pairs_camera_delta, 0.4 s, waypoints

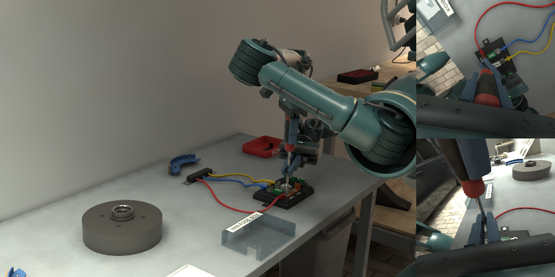R 220 88 1509, -47 53 -71, -88 -17 45, 7. L 224 -3 1482, -2 95 31, -15 -31 94, 29. Base. Camera 652, 2 -95 -31

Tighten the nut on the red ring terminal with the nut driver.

R: position x=+0 y=+0 z=+0 rotation rx=+0.0 ry=+0.1 rz=+0.0 grip=+1 | L: position x=+0 y=+0 z=+0 rotation rx=-1.2 ry=+50.3 rz=+16.4 grip=-29 | base forward=+0 left=+0 turn_left=+0.0
